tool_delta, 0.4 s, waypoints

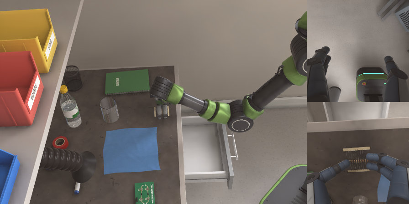R -49 1170 1076, -2 100 5, 4 5 -100, 33, tips 0 -25 129, 12 25 131, -12 25 130. L 332 1335 201, -7 100 -6, -64 0 77, 126, tips 0 75 145, 12 -74 147, -12 -74 147. Camera 1976, -5 72 70, 100 7 0

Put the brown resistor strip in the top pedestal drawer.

R550498467508484487485t500506498i500495498m500495499 L500500500500500500500
